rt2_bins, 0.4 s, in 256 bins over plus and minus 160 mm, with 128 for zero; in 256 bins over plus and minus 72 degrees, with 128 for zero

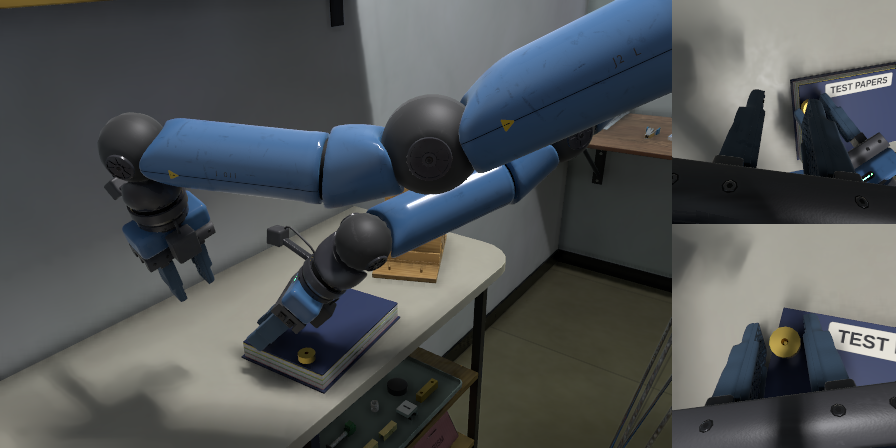R 658 211 854, 70 10 -71, 15 -99 0, 33. L 724 273 964, 8 -33 -94, -47 -84 25, 33. Base. Camera 271 812 1336, 36 -84 -41, -93 -38 -5

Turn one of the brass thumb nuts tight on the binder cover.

0 128 126 146 137 132 119 254 128 128 128 128 128 128 165 128 128 128
